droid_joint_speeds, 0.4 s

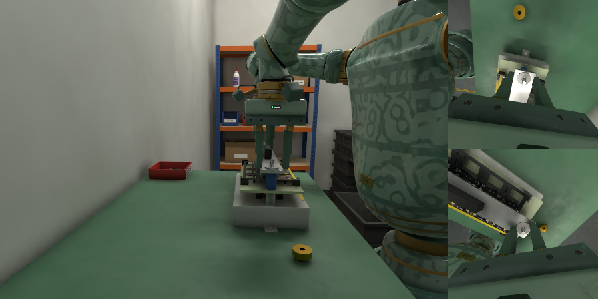R joints 110 34 -101 126 -117 97 20, 390 -111 130, -1 0 -100, 66 -75 0, 27. L joints 115 34 -106 123 121 -92 21, 404 113 131, 1 0 -100, 100 -7 1, 40. Torso joints 251. Base. Camera 499 654 249, 0 -99 -17, -100 0 0

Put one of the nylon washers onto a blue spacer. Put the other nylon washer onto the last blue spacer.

[0.00, 0.00, 0.00, 0.00, 0.00, 0.00, 0.00, 0.64, 0.00, 0.00, 0.00, 0.00, 0.00, 0.00, 0.00, 0.64, 0.000, 0.000, 0.000, 0.000]
